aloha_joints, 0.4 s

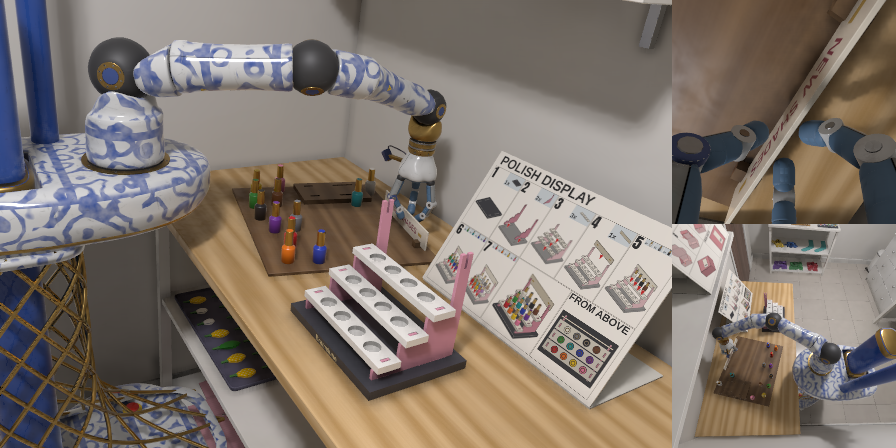R joints -146 -81 -124 54 -60 70 23, 663 -132 57, 0 1 -100, 98 -22 -1, 27, tips 0 -22 147, 19 11 147, -19 11 147. Torso joints 588. Base. Camera -201 -1143 626, 50 76 -42, 86 -51 10
[-2.542, -1.407, -2.160, 0.937, -1.048, 1.219, 0.407, 0.19, 0.000, -0.022, 0.147, 0.019, 0.011, 0.147, -0.019, 0.011, 0.147, 0.588, 0.000, 0.000, 0.000]

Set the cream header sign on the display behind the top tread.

[-2.548, -1.431, -2.167, 0.927, -1.060, 1.199, 0.407, 0.20, 0.000, -0.021, 0.146, 0.018, 0.011, 0.146, -0.018, 0.010, 0.146, 0.588, 0.000, 0.000, 0.000]
